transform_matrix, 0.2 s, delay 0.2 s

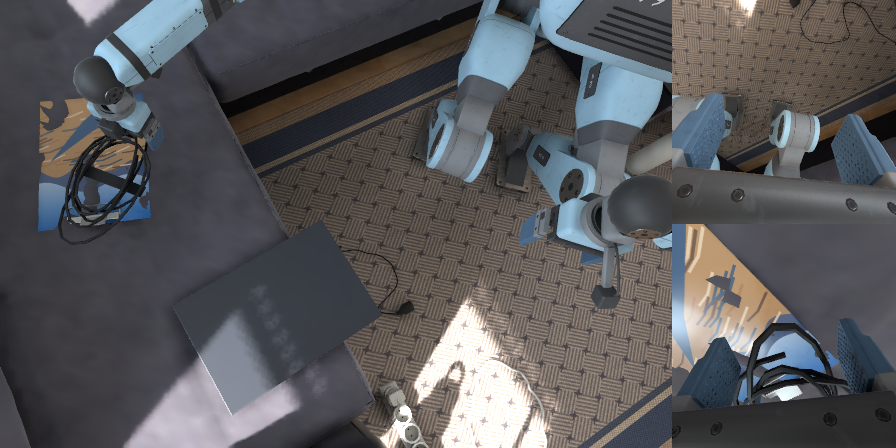R 457 -864 105, 0 0 -100, 9 100 0, 85. L 506 -75 317, 0 0 -100, 0 -100 0, 94. Camera 787 -437 941, -31 2 -95, -27 95 11
right matrix: -0.996 0.087 -0.002 0.457 0.087 0.996 0.004 -0.864 0.003 0.004 -1.000 0.105; gripper: 0.085
left matrix: 1.000 0.001 0.000 0.506 0.001 -1.000 0.000 -0.075 0.000 0.000 -1.000 0.317; gripper: 0.094

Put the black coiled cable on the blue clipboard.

right matrix: -0.948 0.318 0.002 0.399 0.318 0.948 0.001 -0.922 -0.002 0.002 -1.000 0.075; gripper: 0.076
